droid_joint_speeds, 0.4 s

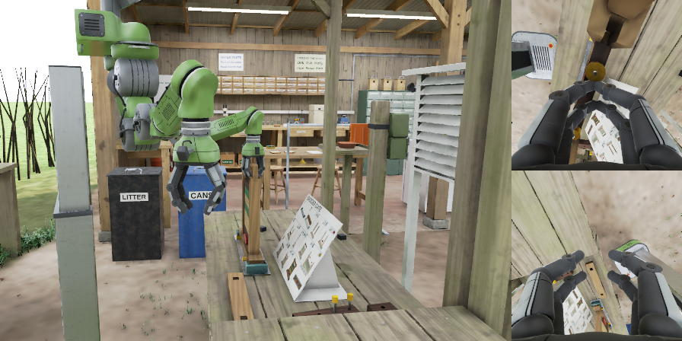R joints 83 8 87 20 117 152 -114, 139 -677 1137, 1 1 -100, -85 53 -1, 34, tips 19 -25 147, 18 25 147, -18 24 146, -18 -25 147. L joints -13 14 51 43 127 139 -37, 579 79 1028, 0 0 -100, 100 5 0, 0, tips 18 2 143, 18 -5 146, -18 -5 146, -18 4 146. Torso joints 831. Base. Camera -75 -1495 1364, 38 91 -18, 92 -39 1

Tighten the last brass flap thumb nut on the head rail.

[0.00, 0.00, 0.00, 0.00, 0.00, 0.00, 0.00, 0.73, 0.000, 0.000, 0.000, 0.000, 0.000, 0.000, 0.000, 0.000, 0.000, 0.000, 0.000, 0.000, 0.00, 0.00, 0.00, 0.00, 0.00, 0.00, 0.00, 0.82, 0.000, 0.122, 0.057, 0.000, -0.152, 0.090, 0.000, -0.157, 0.095, 0.000, 0.157, 0.096, 0.000, 0.000, 0.000, 0.000]
